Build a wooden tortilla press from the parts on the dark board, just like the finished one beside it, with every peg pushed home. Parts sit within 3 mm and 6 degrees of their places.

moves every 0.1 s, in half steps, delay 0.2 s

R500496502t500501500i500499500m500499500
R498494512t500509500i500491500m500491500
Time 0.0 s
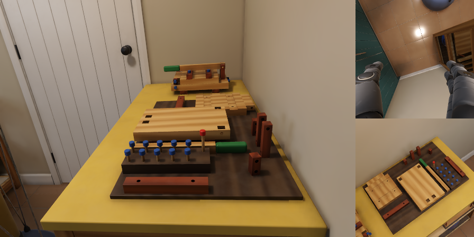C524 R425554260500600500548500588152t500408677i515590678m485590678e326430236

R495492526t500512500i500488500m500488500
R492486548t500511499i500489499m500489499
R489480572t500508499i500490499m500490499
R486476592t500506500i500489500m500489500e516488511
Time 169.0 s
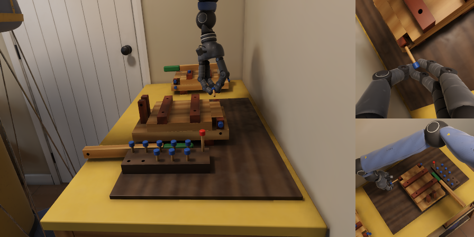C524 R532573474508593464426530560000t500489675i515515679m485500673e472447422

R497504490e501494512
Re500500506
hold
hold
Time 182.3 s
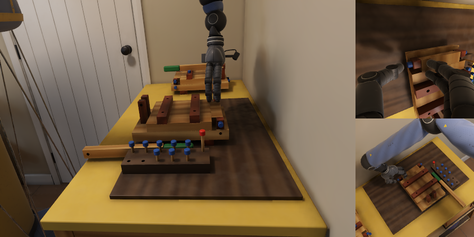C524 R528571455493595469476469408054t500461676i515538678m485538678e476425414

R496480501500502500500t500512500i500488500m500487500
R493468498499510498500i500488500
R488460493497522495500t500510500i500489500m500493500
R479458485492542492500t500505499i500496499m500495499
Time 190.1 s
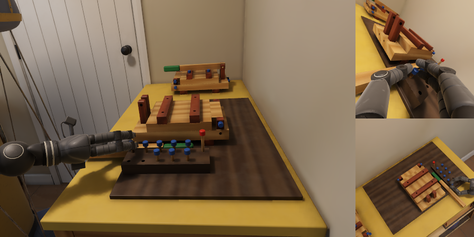C524 R458578394581520555557452433007t500484677i515509678m485518678e377472286

R498456501t500518492i500489494m500487495e501468487
R498436501500498500500t500522489i500485492m500481492e499450480
R502422501498492501500t500518491i500489495m500480492e495430472
R508418500495484503500m500479492
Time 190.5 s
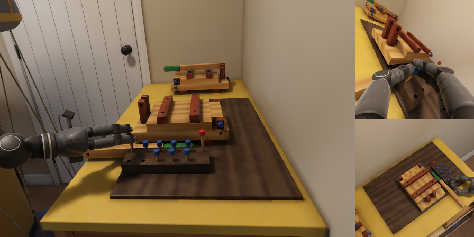C524 R458568394581521555558452434000t500490675i515501674m485518678e376466284

R522434498489466507500m500478491
R534458495484450508500
R541478491478442510500
R541490491476440510500
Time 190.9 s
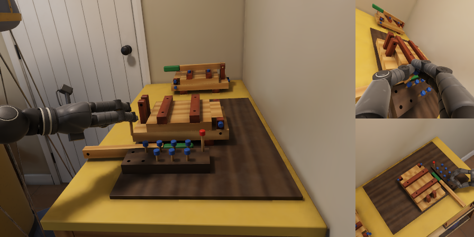C524 R462558394567528569572450451000t500490675i515501674m485518678e375446277

R539494492475440508500
R539494492475440507500
R542492493474440505500
R540492496475442500500
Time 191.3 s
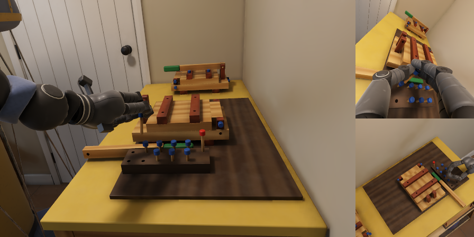C524 R469557392532544584586449494000t500490675i515501674m485518678e378437276

R541494498475444498500
R539494500474444496500e598512545
R539492500475442492500e613508555
R541492500474436488500e627506568
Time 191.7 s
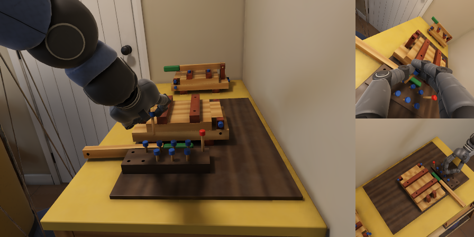C524 R477557391500558582579450536000t500490675i515501674m485518678e393440282

R542492502476436486500e632504578
R540494504478436485500t500516492m500477490e630494586
R542492504478434481500e629480593
R544492503481430476500e620470595
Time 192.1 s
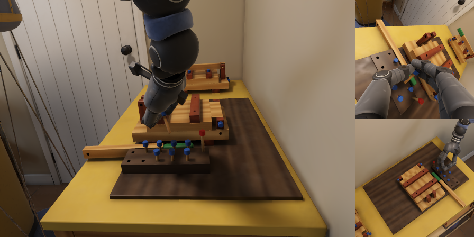C524 R486557390471573562544452576000t500490675i515501674m485518678e417440296

R544492501485426473500e609466596
R544494501487426472500e596464593
R544494501490424470500e582464584
R544494501496426468500e563466568
